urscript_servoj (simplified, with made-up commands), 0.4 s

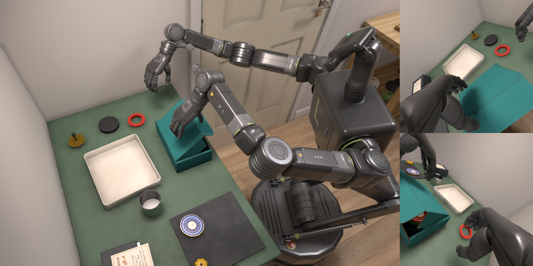R joints 93 28 -40 42 84 -83 -37, 700 -253 961, 0 20 -98, 69 71 14, 49, tips 15 15 124, 21 78 125, 4 79 125, -13 80 121, -28 82 109. L joints 115 5 -87 68 78 -93 78, 593 -30 978, -18 -8 -98, -94 -27 20, 80, tips 15 1 125, 21 -94 125, 4 -94 125, -13 -95 121, -28 -94 107. Torso joints 179. Base. Camera 607 674 1817, -5 -62 -78, -100 5 2
right: servoj([1.6175, 0.4945, -0.6993, 0.7328, 1.4587, -1.4543, -0.6405])
right: rq_move(125)
right: set_thumb([0.015, 0.015, 0.124])
right: set_index([0.021, 0.078, 0.125])
right: set_middle([0.004, 0.079, 0.125])
right: set_ring([-0.013, 0.080, 0.121])
right: set_little([-0.028, 0.082, 0.109])
left: servoj([2.0083, 0.0914, -1.5211, 1.1868, 1.3537, -1.6220, 1.3681])
left: rq_move(44)
left: set_thumb([0.015, 0.001, 0.125])
left: set_index([0.021, -0.094, 0.125])
left: set_middle([0.004, -0.094, 0.125])
left: set_ring([-0.013, -0.095, 0.121])
left: set_little([-0.028, -0.094, 0.107])
set_torso([0.179])
set_base([0.000, 0.000, 0.0000])

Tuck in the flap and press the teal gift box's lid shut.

right: servoj([1.6217, 0.4924, -0.7021, 0.7355, 1.4544, -1.4546, -0.6355])
right: set_thumb([0.015, 0.014, 0.124])
right: set_ring([-0.013, 0.079, 0.121])
left: servoj([2.0095, -0.0131, -1.5890, 1.2160, 1.3235, -1.6517, 1.5782])
left: rq_move(43)
left: set_little([-0.028, -0.095, 0.107])
set_torso([0.178])
set_base([0.000, 0.000, -0.0002])
